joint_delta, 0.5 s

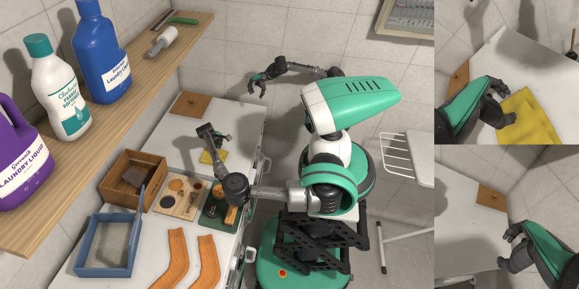R joints 115 98 -76 134 75 -94 59, 399 -379 195, 0 0 -100, 89 -46 0, 41, tips 15 19 124, 24 75 125, 6 75 126, -10 40 66, -21 39 60. L joints 91 11 -83 69 101 -65 -41, 531 -106 20, 0 5 -100, 6 100 5, 42, tips 15 -18 124, 24 -76 125, 6 -75 125, -10 -40 66, -21 -39 59. Torso joints 196. Base. Camera 243 861 1043, 20 -69 -70, -96 -28 0

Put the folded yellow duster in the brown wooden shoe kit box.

R500500500500500500500501t500500500i500500500m500500500l501500500 L494500499497497503496499t500500500i500500500m500500500r500500500l500500500 B500500500
